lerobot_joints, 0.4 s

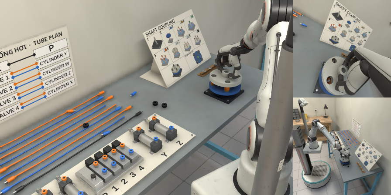R joints 41 24 101 37 39 -84, 602 -331 99, 1 2 -100, 100 -3 1, 18, tips 24 39 155, 24 92 157, 9 64 89, -14 61 80, -31 60 72. Torso joints 516. Base. Camera -376 625 880, 73 -39 -56, -50 -87 -4
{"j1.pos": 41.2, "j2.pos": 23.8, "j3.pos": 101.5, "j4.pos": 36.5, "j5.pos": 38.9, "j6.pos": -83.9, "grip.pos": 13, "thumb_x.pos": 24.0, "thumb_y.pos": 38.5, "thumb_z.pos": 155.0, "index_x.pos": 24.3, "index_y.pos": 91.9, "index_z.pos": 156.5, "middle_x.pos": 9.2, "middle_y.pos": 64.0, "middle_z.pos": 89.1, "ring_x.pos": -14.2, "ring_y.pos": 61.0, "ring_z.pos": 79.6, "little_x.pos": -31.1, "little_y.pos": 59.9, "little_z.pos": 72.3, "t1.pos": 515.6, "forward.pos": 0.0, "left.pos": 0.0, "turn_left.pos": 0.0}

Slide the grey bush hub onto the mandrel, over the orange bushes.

{"j1.pos": 41.2, "j2.pos": 24.5, "j3.pos": 101.8, "j4.pos": 38.0, "j5.pos": 38.0, "j6.pos": -85.1, "grip.pos": 2, "thumb_x.pos": 25.0, "thumb_y.pos": 58.5, "thumb_z.pos": 146.0, "index_x.pos": 28.4, "index_y.pos": 73.0, "index_z.pos": 147.8, "middle_x.pos": 9.3, "middle_y.pos": 64.0, "middle_z.pos": 89.0, "ring_x.pos": -14.6, "ring_y.pos": 60.8, "ring_z.pos": 79.7, "little_x.pos": -30.3, "little_y.pos": 59.5, "little_z.pos": 72.7, "t1.pos": 515.7, "forward.pos": -0.1, "left.pos": -0.1, "turn_left.pos": 0.0}
